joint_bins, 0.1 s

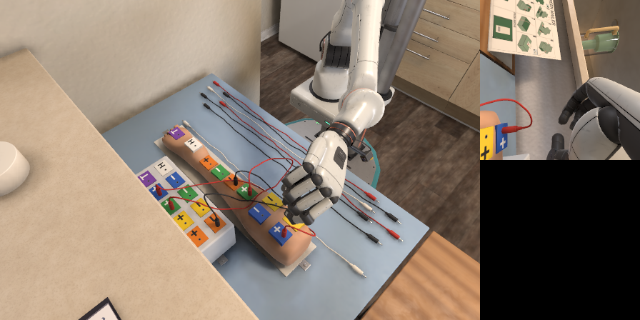R joints -39 14 103 82 -35 -101, 721 336 229, 73 -34 -60, 62 70 36, 8, tips 25 46 154, 25 88 157, 9 62 105, -14 57 93, -30 55 84. Torso joints 361. Base. Camera 1013 553 860, -39 -48 -79, -74 67 -3

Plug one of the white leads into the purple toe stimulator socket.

122 127 125 148 127 130 15 128 128 128 128 128 128 128 128 128 128 128 128 128 128 128 128 128 128 128
